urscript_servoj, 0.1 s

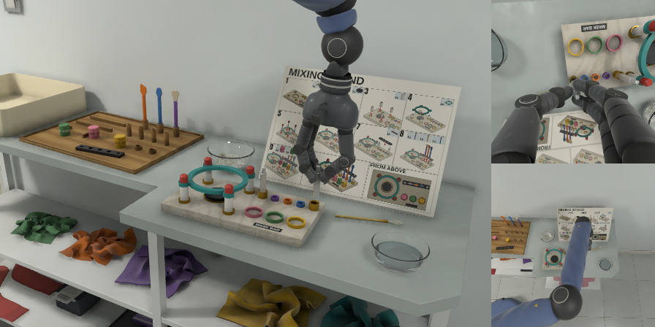R joints 106 49 -126 72 -70 20 8, 861 -567 111, -3 6 -100, -25 97 6, 0, tips 0 -12 176, 15 8 177, -15 8 177. Torso joints 742. Base. Camera 134 -1137 518, 62 68 -40, 75 -66 3
servoj([1.8550, 0.8517, -2.1999, 1.2642, -1.2290, 0.3536, 0.1478])
rq_move(255)
set_thumb([0.000, -0.012, 0.176])
set_index([0.015, 0.008, 0.177])
set_middle([-0.015, 0.008, 0.177])
set_torso([0.742])
set_base([0.000, 0.000, 0.0000])

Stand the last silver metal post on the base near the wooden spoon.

servoj([1.8464, 0.8529, -2.1981, 1.2629, -1.2215, 0.3494, 0.1478])
set_thumb([0.000, -0.008, 0.174])
set_index([0.015, 0.006, 0.176])
set_middle([-0.015, 0.005, 0.176])
set_base([0.000, 0.000, 0.0002])
